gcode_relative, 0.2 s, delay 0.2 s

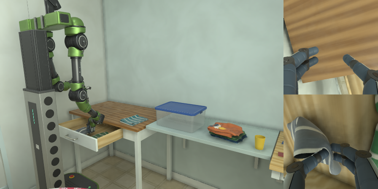R 296 1 704, 4 52 -85, -7 -85 -52, 3, tips 0 -12 143, 12 7 143, -12 9 144. L 534 321 914, 34 8 -94, -35 -91 -20, 50, tips 0 34 146, 12 -33 147, -12 -33 147. Base. Camera -814 -1508 1400, 77 61 -20, 62 -79 -2

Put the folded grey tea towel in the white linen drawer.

T1 G91 G1 X0.2 Y-1.7 Z-2.6 A1.1 B-0.5 C-7.2 S0.0
T2 G91 G1 X0.0 Y0.0 Z0.0 A0.0 B0.0 C0.0 S49.9
